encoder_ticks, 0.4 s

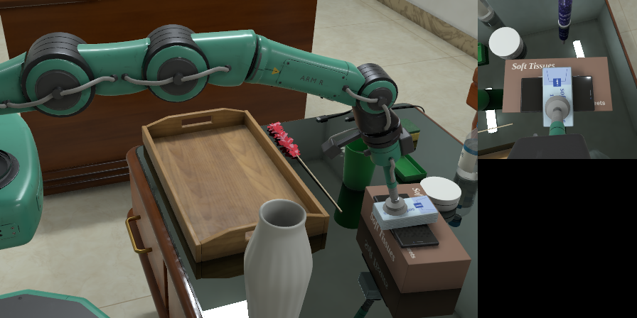R joints 10 71 3 33 1 52 -1, 767 -118 106, 34 -5 -94, -16 -99 0, 40. Torso joints 422. Camera 173 -807 775, 31 77 -55, 94 -35 3
2158,2861,2077,2428,2055,2645,2037,40,422

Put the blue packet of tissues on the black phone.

2133,2712,2130,2553,2044,2627,2074,40,422
